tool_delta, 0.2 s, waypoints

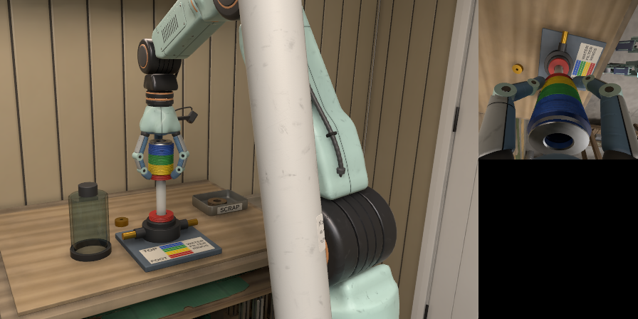R -168 276 967, 0 100 1, 25 1 -97, 48, tips 0 -31 146, 29 17 146, -27 16 146. Base. Camera 1275, 1 24 97, 100 -4 0

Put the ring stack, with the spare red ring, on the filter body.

R500500511500500500485t500514495i483488493m516492494 B500500500
